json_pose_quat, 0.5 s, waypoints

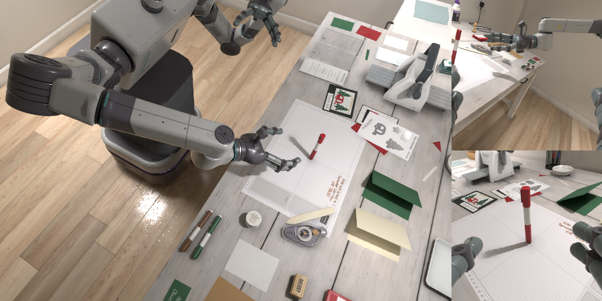R 773 -185 878, 64 69 -34, 73 -68 0, 90, tips 0 -54 145, 12 53 146, -12 53 146. L 518 125 956, 37 -93 -7, -85 -36 37, 126, tips 0 75 145, 12 -74 147, -12 -74 147. Camera 833 -644 1560, -25 45 -86, 87 50 1
{"right": {"position": [0.773, -0.185, 0.878], "rotation": [0.231, -0.750, -0.328, -0.527], "gripper": 0.090, "thumb": [0.000, -0.054, 0.145], "index": [0.012, 0.053, 0.146], "middle": [-0.012, 0.053, 0.146]}, "left": {"position": [0.518, 0.125, 0.956], "rotation": [0.484, 0.672, -0.289, 0.480], "gripper": 0.126, "thumb": [0.000, 0.075, 0.145], "index": [0.012, -0.074, 0.147], "middle": [-0.012, -0.074, 0.147]}}

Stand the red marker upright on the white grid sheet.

{"right": {"position": [0.766, -0.193, 0.893], "rotation": [0.221, -0.761, -0.331, -0.513], "gripper": 0.089}, "left": {"position": [0.519, 0.125, 0.956], "rotation": [0.484, 0.673, -0.289, 0.480]}}
